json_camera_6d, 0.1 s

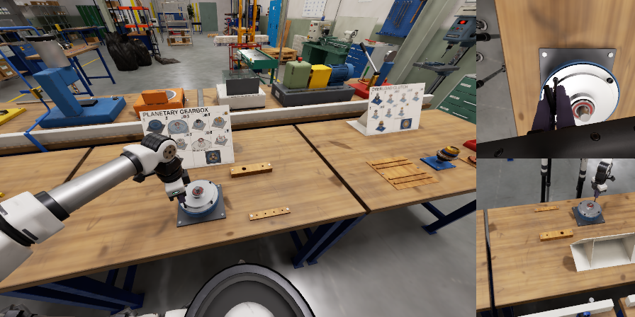R -195 137 548, 0 73 68, -42 -62 66, 5. Base. Camera 606, 0 -73 -68
{"arm": {"position": [-0.195, 0.137, 0.548], "rotation": [-0.907, 0.289, -0.306, -0.421, -0.619, 0.664], "gripper": 0.005}, "base": [0.000, 0.000, 0.000]}

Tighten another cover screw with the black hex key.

{"arm": {"position": [-0.195, 0.137, 0.548], "rotation": [-0.907, 0.289, -0.306, -0.420, -0.618, 0.664], "gripper": 0.000}, "base": [0.000, 0.000, 0.000]}
